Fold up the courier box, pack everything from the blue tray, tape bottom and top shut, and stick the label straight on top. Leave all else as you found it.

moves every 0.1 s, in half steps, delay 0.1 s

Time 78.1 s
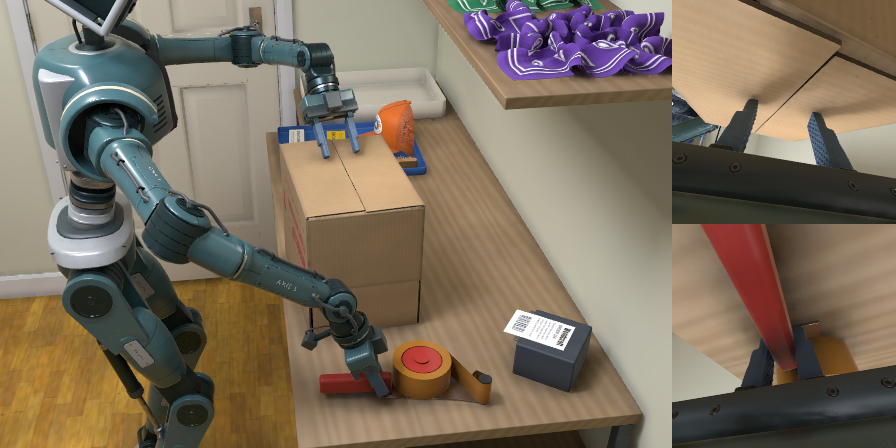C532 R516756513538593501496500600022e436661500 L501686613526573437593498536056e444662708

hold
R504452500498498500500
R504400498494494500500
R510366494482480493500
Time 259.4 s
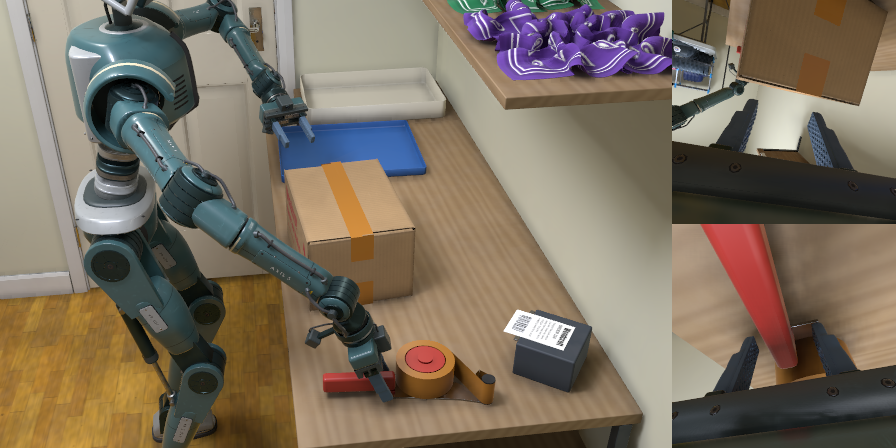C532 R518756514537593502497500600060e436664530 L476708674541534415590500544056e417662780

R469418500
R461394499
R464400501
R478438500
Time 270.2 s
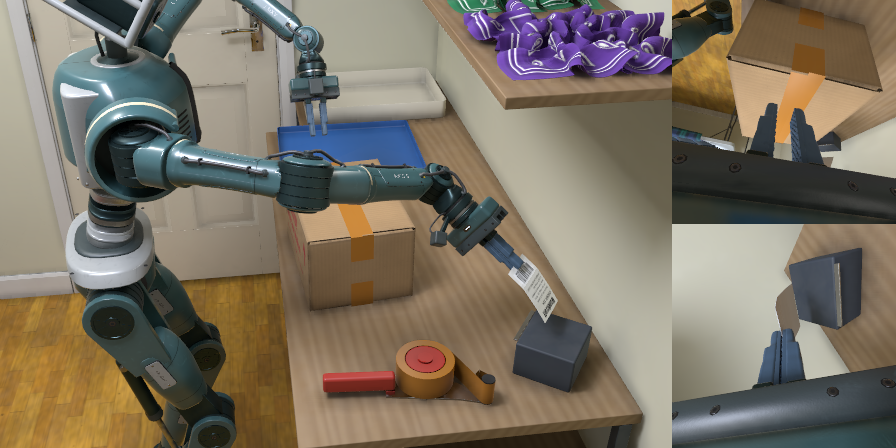C532 R579707542571557458451582529000e484653521 L487696660510585448598500519016e422617719

R449440555500478500500
R438454570500472500500
R429464579500470500500e484472475
R423468583500470500500
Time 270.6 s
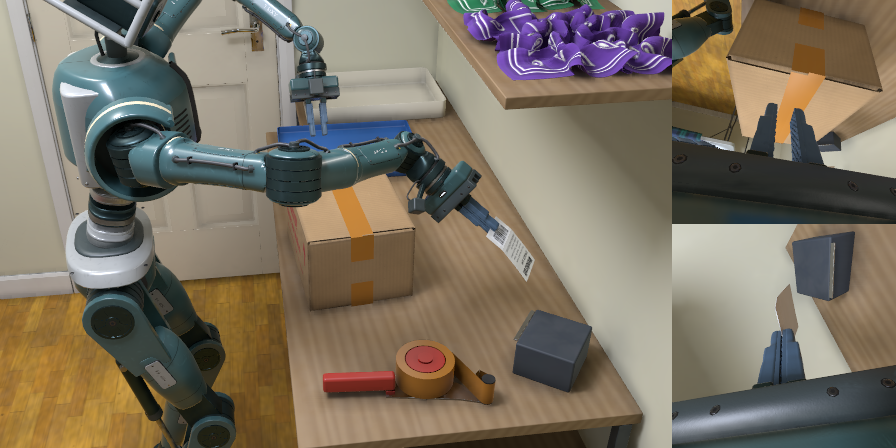C532 R566694557577557472446582520000e480644513 L487697660510585448598500519016e422617719

R421470585500470500500
R421474587500470500500
R421480585500470500500
R421486587500474500500e505482516
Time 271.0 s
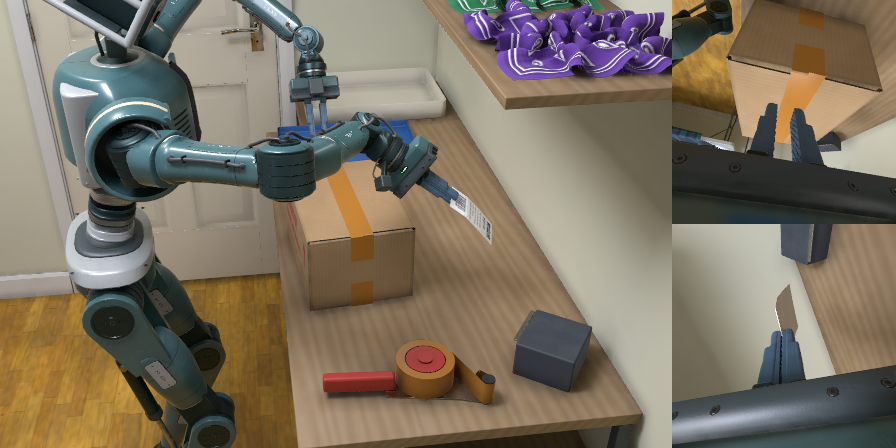C532 R551689572581557487444582509000e478642511 L487696660510585448598500519016e422617719

R419494585500480502500
R419502587500484502500
R419506587500484500500
R419508585500484500500e523492558
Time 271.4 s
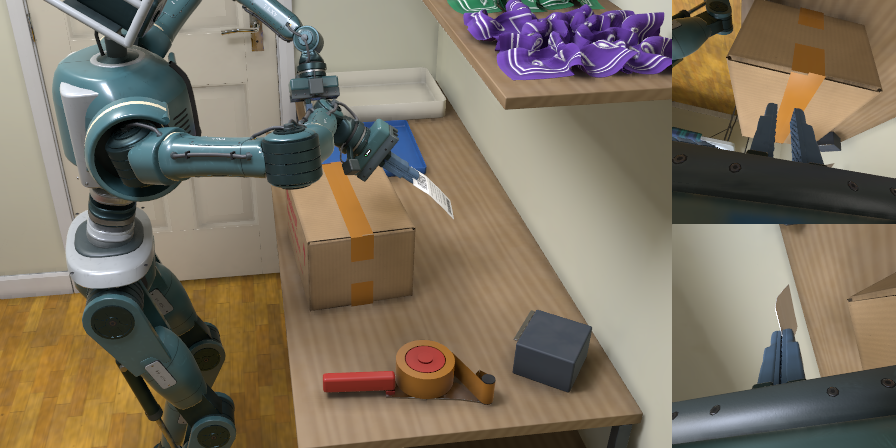C532 R534688590582557499443582501000e480639516 L487696660510585448598500519016e422617719

R419506585500484500500
R419506585500484500500
R419508587500482500500
R419508585498484500500
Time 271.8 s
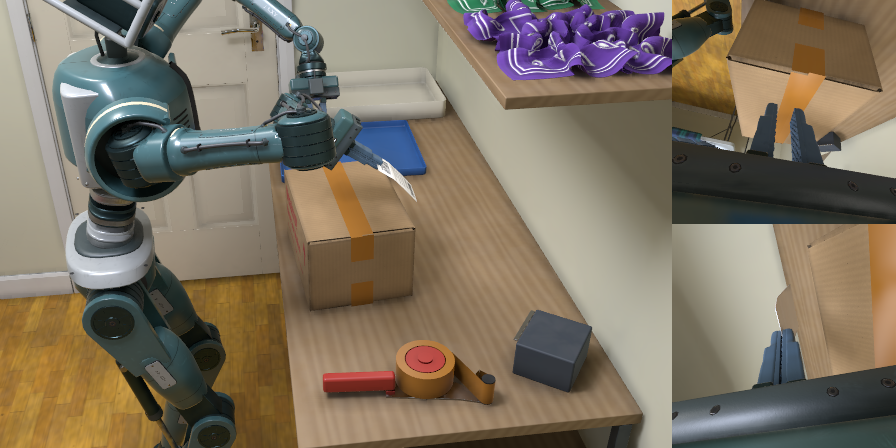C532 R515689610581557510443582493000e486638533 L487696660510585448598500519016e422617719

R423506579500484500500e512498585
R450504551
hold
hold
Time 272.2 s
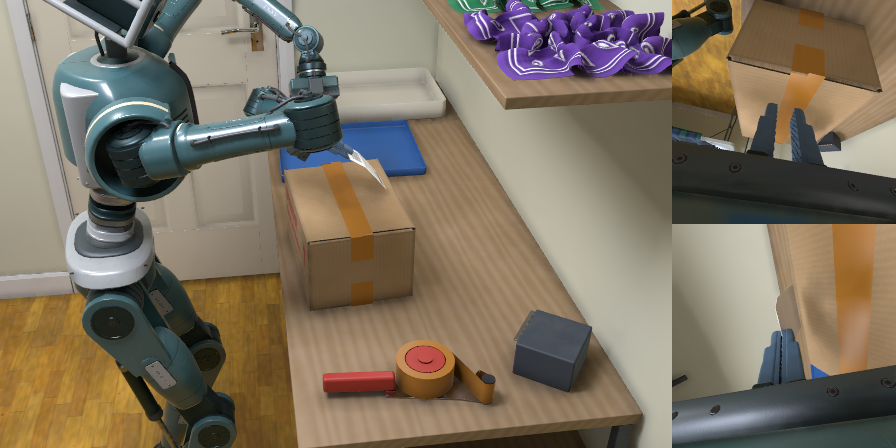C532 R504690621581557516444582489000e488638545 L487696661510585448598500519016e422617719

R502500500
R500504502
R500520502
R500540498
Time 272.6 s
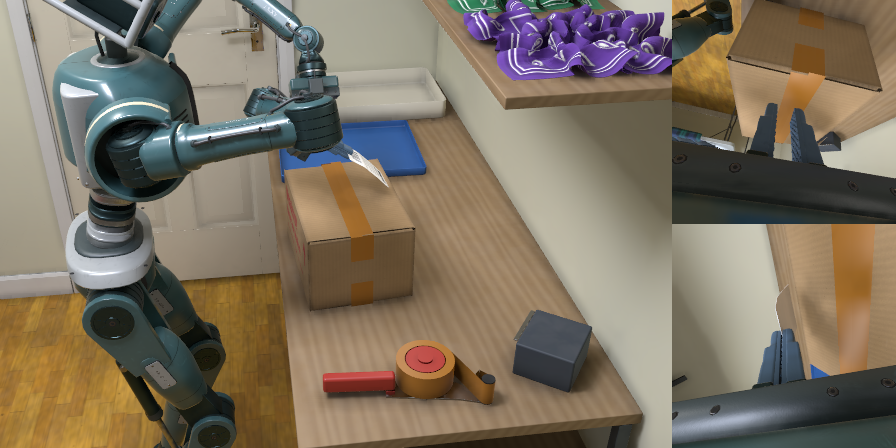C532 R504692621581557516444582489000e488639545 L487696660511585448598500519016e422617719

R498546498500500498500
R494540499500500496500
R490532499499500494500
R488530497501500492500
